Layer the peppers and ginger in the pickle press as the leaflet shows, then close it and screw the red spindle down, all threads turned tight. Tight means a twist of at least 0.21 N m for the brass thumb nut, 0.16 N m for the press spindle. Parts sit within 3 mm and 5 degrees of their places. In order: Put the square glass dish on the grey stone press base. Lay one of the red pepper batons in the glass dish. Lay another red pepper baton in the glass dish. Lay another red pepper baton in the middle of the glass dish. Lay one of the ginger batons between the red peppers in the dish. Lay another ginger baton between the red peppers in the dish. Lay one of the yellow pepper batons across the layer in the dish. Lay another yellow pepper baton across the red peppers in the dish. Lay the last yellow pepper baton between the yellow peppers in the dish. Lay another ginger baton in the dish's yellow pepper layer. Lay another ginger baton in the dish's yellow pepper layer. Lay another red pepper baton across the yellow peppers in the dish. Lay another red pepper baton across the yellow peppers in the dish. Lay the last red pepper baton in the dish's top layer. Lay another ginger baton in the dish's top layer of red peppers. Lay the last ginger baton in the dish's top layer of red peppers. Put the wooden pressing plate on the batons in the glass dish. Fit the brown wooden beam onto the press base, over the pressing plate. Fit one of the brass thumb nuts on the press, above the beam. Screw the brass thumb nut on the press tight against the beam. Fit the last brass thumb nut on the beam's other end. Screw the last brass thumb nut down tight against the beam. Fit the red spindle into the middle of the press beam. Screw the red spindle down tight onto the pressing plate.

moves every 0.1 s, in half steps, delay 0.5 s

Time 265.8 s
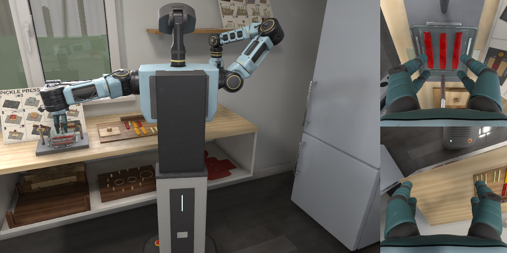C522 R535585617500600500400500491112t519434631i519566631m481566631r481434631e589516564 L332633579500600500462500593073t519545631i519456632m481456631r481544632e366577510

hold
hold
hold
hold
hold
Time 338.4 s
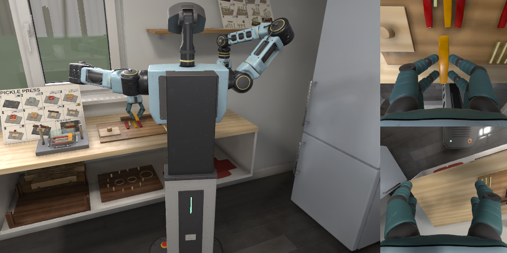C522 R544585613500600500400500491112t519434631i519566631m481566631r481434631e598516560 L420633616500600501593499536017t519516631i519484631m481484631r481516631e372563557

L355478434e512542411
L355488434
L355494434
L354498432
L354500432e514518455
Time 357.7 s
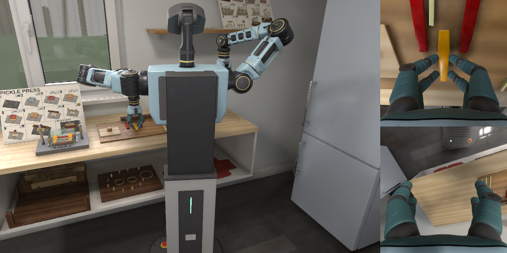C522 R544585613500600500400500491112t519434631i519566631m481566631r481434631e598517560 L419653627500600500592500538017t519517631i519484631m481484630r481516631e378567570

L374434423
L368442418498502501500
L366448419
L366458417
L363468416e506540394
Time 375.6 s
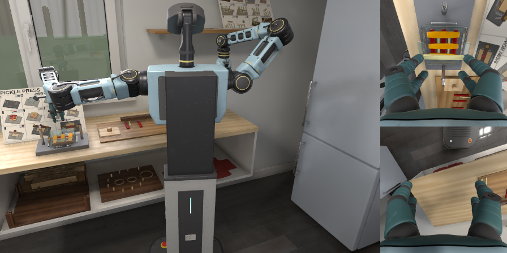C522 R544585613500600500400500491112t519434631i519566631m481566631r481434631e598517560 L331622578505600502463500593072t519544631i519456631m481460631r481539631e371576515

hold
L506496498
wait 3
L503498497
hold
hold
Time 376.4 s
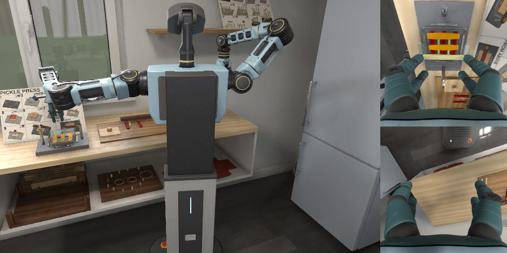C522 R544585613500600500400500491112t519434631i519566631m481566631r481434631e598516560 L331622578505600502463500593072t519544631i519456631m481460631r481539631e371576515

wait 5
L502508499
L502524499
L501550497
L501576497501498502500e502510495
L501598497e503512497
L501610497e501510502
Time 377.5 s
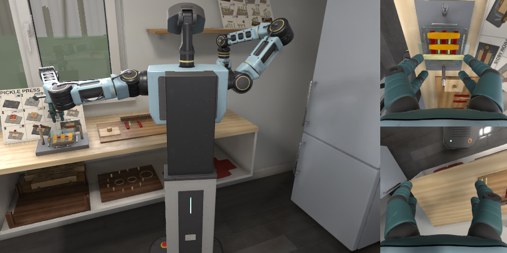C522 R544585613500600500400500491112t519434631i519566631m481566631r481434631e598516560 L331622578505600502463500593072t519544631i519456631m481460631r481539631e371577515

L501604497e501510504
L501590497e498502507
L503568497e498504507
L503548497
L503528497
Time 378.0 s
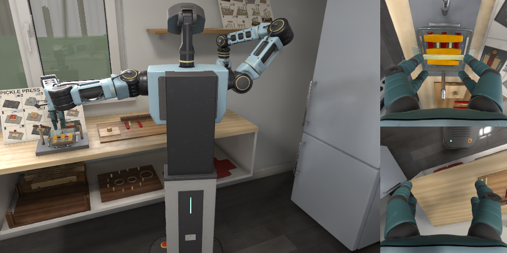C522 R544585613500600500400500491112t519434631i519566631m481566631r481434631e598516560 L331636578505600502462500593072t519544631i519456631m481460631r481539631e372578515

hold
hold
hold
hold
hold
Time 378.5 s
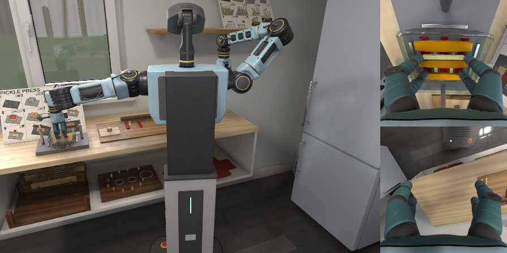C522 R544585613500600500400500491112t519434631i519566631m481566631r481434631e598517560 L331649578505600502462500593072t519544631i519456631m481460631r481539631e371578516

Lt500499500i500502500
Lt500499500i500499500
Lt500502500i500498500m500498500r500502500
Lt500504500i500495500m500495500r500505500
Lt500505500i500495500m500495500r500505500
Lm500496500
Lt500501500i500495500
Li500495499
L501494497i500494499r500501500
L501484497i500494499
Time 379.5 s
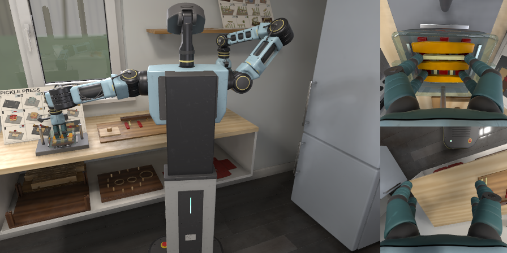C522 R544585613500600500400500491112t519434631i519566631m481566631r481434631e598516560 L331650578504600502462500593075t519546631i519455631m481458631r481540631e371578516

L501468497i500493499
L503452497
L503430497499500503500i500494499
L504406499498500505500i500498500m500498500r500503500
L504388499496500508500t500501500i500498500m500496500r500505500e503498490
L504382501496500508500i500502501e501500497
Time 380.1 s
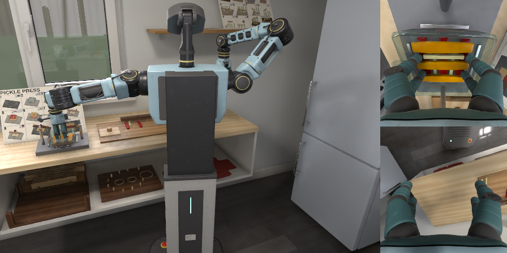C522 R544585613500600500400500491112t519434631i519566631m481566631r481434631e598516560 L330650578504600502462500593079t519548631i519453631m481455631r481544631e371578516

L502396499i500503501r500503500
L501420497i500504500
L501446497
hold
hold
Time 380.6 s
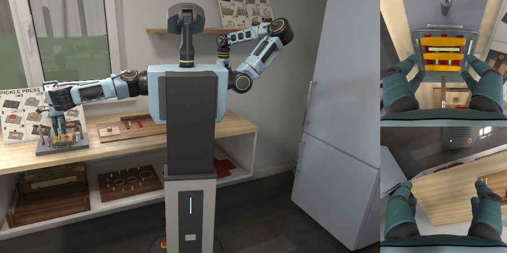C522 R544585613500600500400500491112t519434631i519566631m481566631r481434631e598516560 L331634578502600501462499593085t519549631i519447630m481453631r481547631e372578513

L504492499
hold
hold
hold
L501498497
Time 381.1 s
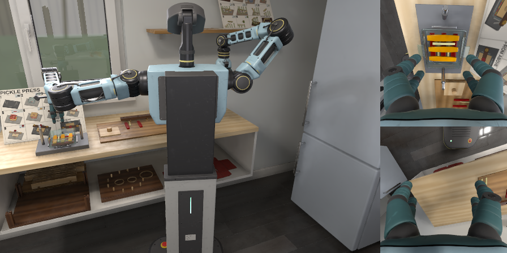C522 R544585613500600500400500491112t519434631i519566631m481566631r481434631e598516560 L330622578500600500462500592082t519549631i519451631m481451631r481549631e372577514

hold
hold
hold
hold
L504510499
L504526499
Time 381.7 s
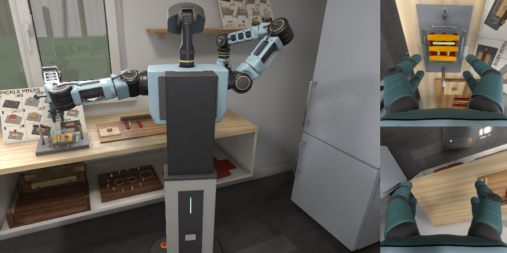C522 R544585613500600500400500491112t519434631i519566631m481566631r481434631e598516560 L331621578500600500462500593082t519549631i519451631m481451631r481549631e372577514

L504558499501502502500
L502582499
L501600497e502506495
L503602497e502510499
L503588497
L503568497
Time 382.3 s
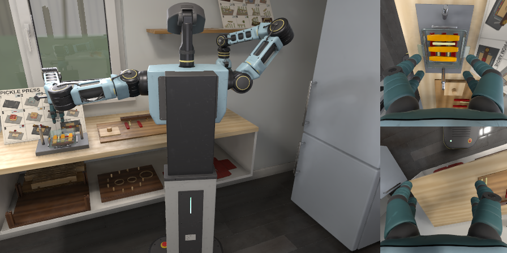C522 R544585613500600500400500491112t519434631i519566631m481566631r481434631e598516560 L331624578500600500462500593082t519549631i519451631m481451631r481549631e372577514

L502544499
L501524502
L501510504
L499502504
L501500502
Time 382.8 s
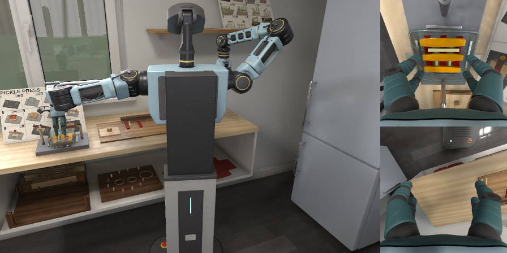C522 R544585613500600500400500491112t519434631i519566631m481566631r481434631e598516560 L331641578500600500463500593082t519549631i519451631m481451631r481549631e372578514

hold
hold
hold
hold
Lr500502500
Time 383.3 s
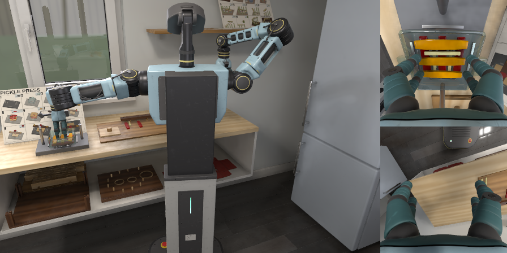C522 R544585613500600500400500491112t519434631i519566631m481566631r481434631e598516560 L330646579499600500463500593081t519549631i519451631m481451631r481548631e371578515

hold
hold
hold
hold
L501498502t500502500r500503500
hold
hold
L501498502
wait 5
Lr500503499
hold
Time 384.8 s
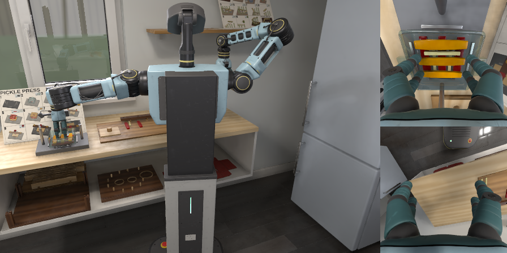C522 R544585613500600500400500491112t519434631i519566631m481566631r481434631e598516560 L330646579499600500463499593081t519549631i519451631m481451631r481548631e371577516

hold
L503494497r500504499
L504488494
L504472494
L504452494r500503500
L502426495t500499500
L502404495r500499500e502498493
L503396497r500497500
L503400497
L502420499
L502442499
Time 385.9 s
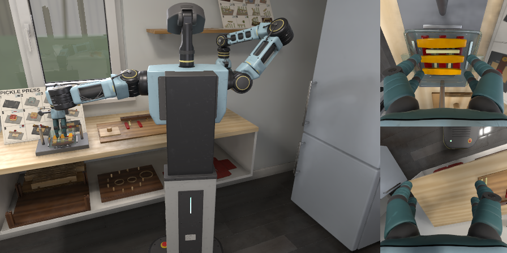C522 R544585613500600500400500491112t519434631i519566631m481566631r481434631e598516560 L331640579499600501463499593083t519550631i519451631m481451631r481552631e372577514

L501464497
hold
hold
hold
L504498499
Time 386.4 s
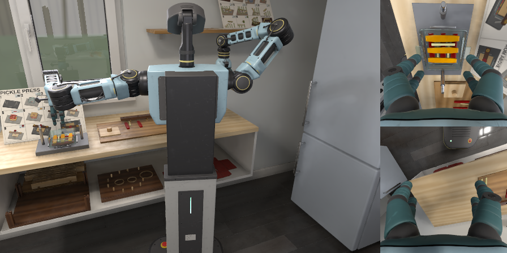C522 R544585613500600500400500491112t519434631i519566631m481566631r481434631e598516560 L330624579499600501463499593082t519549631i519451631m481451631r481549631e372576514

hold
hold
hold
hold
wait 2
L514498504e501510502
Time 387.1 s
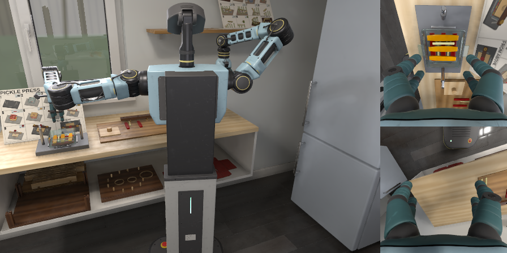C522 R544585613500600500400500491112t519434631i519566631m481566631r481434631e598516560 L331621579499600500463500593082t519549631i519451631m481451631r481549631e371576514

L529498509e501506497
L558498520499502503500e502508495
L587498531e502506495
L615498541498500505500e501504497
L633498549498500505500e498500507
L645498552498500505500e494492515
L650498554498500505500e490484531
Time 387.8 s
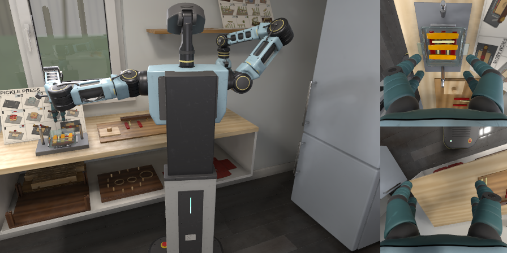C522 R544585613500600500400500491112t519434631i519566631m481566631r481434631e598517560 L334622580499600500463499593082t519549631i519451631m481451631r481549631e372577514

L652498554498500505500e486480541
L652498554498500505500e484474558
L652502554498500505500e484466575
L652504556498500505500e484460590
L652510556498500505500
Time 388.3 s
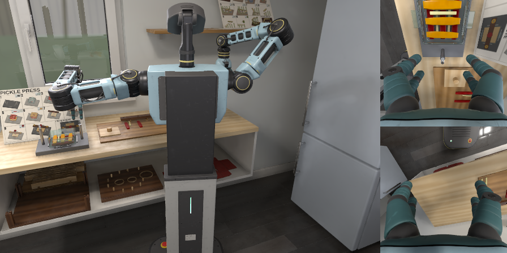C522 R544585613500600500400500491112t519434631i519566631m481566631r481434631e598516560 L354621588495600499463499593082t519549631i519451631m481451631r481549631e372577514

L652516556498500505500
L652520554
L652522554497500503500e522442645
L652522554499500503500e537446650
L650522554498500505500
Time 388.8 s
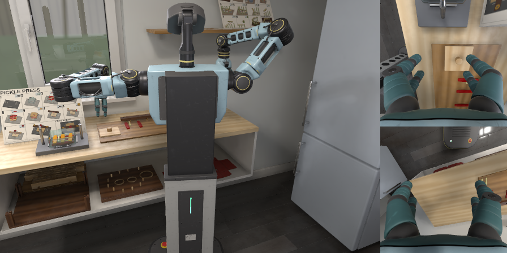C522 R544585613500600500400500491112t519434631i519566631m481566631r481434631e598517560 L385622600489599496463499593082t519549631i519451631m481451631r481549631e368570529

L650522554498500505500
L650524554498500505500
L652524556499500504500
L652524556499500504500
L652524556499500504500e623498623
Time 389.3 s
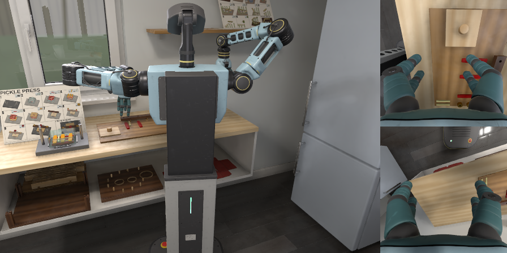C522 R544585613500600500400500491112t519434631i519566631m481566631r481434631e598517560 L410625610486599495463500593082t519549631i519451631m481451631r481549631e370562550

L652526554499502504500e631502610
L647532553499500504500
L638542550
L610564538501500502500
L576580525
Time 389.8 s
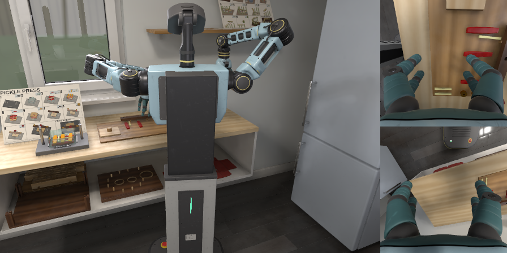C522 R544585613500600500400500491112t519434631i519566631m481566631r481434631e598516560 L440630622481598492463500593082t519549631i519451631m481451631r481549631e390557583

L542580513
L518566504
L507542502
hold
hold
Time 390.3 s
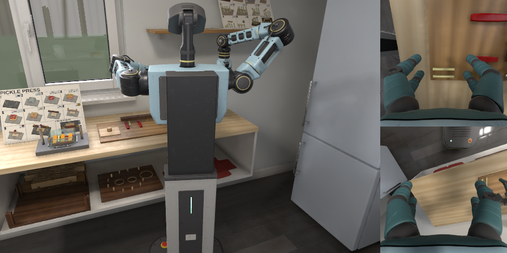C522 R544585613500600500400500491112t519434631i519566631m481566631r481434631e598516560 L462638631478597490463501593082t519549631i519451631m481451631r481549631e410559597

hold
hold
hold
hold
hold
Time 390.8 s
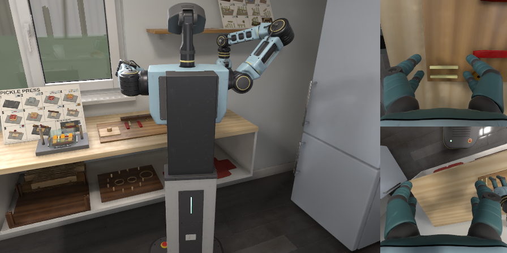C522 R544585613500600500400500491112t519434631i519566631m481566631r481434631e598516560 L466648632478597491463500593082t519549631i519451631m481451631r481549631e417566600

L495500498
hold
hold
hold
hold
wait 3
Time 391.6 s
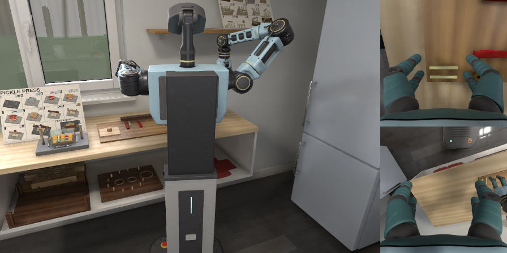C522 R544585613500600500400500491112t519434631i519566631m481566631r481434631e598516560 L465648632478597491463500593082t519549631i519451631m481451631r481549631e417566600

hold
hold
L497508499
L497516499
L497530497499500503500
L499540496
L499542496
L499536498500498500500
L499524498
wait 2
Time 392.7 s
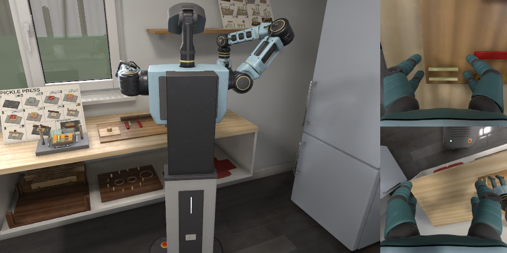C522 R544585613500600500400500491112t519434631i519566631m481566631r481434631e598516560 L465651632477597491464500593082t519549631i519451631m481451631r481549631e417567600

Lt500495500i500505501m500505500r500495501
Lt500491501i500514501m500513501r500486501
Lt500479499i500533497m500532497r500467497
Lt500468494i500548486m500547487r500450487
Lt500504500i500493500m500501500r500501500
